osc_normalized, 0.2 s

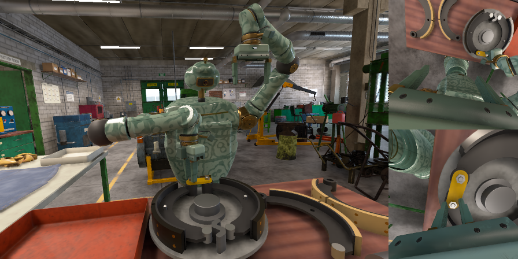R 418 -103 107, 0 0 -100, 88 48 0, 26. L 389 138 437, 0 0 -100, 0 -100 0, 110. Base. Camera 1017 -167 358, -98 14 -14, 14 99 -4

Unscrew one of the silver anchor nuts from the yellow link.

[0.004, -0.001, -0.003, -0.001, -0.003, -0.638, 0.52, 0.000, 0.000, 0.000, 0.000, 0.000, 0.000, -1.00, 0.000, 0.000, 0.000]
